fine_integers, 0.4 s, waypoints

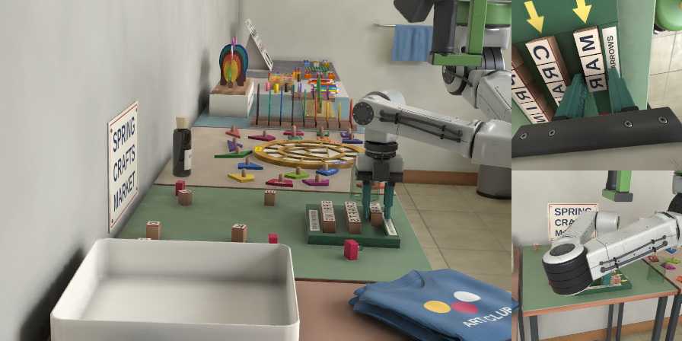R 544 163 38, 0 0 -100, -100 2 0, 35. Base. Camera 769 1767 508, 2 -97 -24, -100 -3 3
54419,16250,3792,-22015,22400,71,3462,0,0,0

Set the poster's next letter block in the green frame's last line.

55603,16704,6869,-21182,23169,51,3462,0,3,4
